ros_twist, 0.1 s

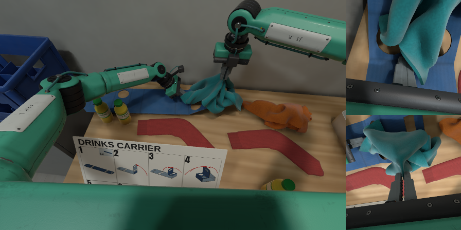R 604 -173 241, 0 1 -100, -7 -100 -1, 4. L 680 -47 23, -5 -69 -72, -100 8 0, 0. Base. Camera 126 3 681, 56 2 -83, 3 -100 0

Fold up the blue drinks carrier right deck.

right_twist: {linear: {x: -0.049, y: -0.101, z: -0.195}, angular: {x: 0.00, y: 0.00, z: 0.00}}
right_gripper: {position: 0.000}
left_twist: {linear: {x: 0.001, y: -0.006, z: -0.002}, angular: {x: 0.00, y: 0.00, z: 0.00}}
left_gripper: {position: 0.000}
cmd_vel: {linear: {x: 0.000, y: 0.000}, angular: {z: 0.00}}
